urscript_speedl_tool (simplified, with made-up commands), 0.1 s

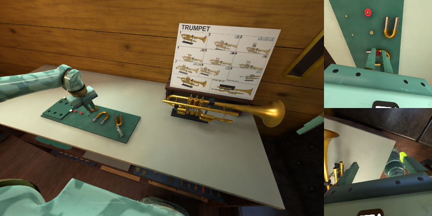R 423 283 109, 0 100 -1, 26 -1 -97, 110. L -378 461 399, 0 100 1, 61 -1 79, 13. Base. Head 15 48. Camera 523, 0 74 67, 100 0 0

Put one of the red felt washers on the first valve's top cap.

right: speedl(in_tool([0.000, 0.000, 0.000, 0.00, 0.00, 0.00]), a=5)
right: rq_move(0)
left: speedl(in_tool([-0.224, 0.159, -0.080, 0.03, -0.01, -0.04]), a=5)
left: rq_move(233)
set_base([0.000, 0.000, 0.00])
set_head([0.00, 0.00])
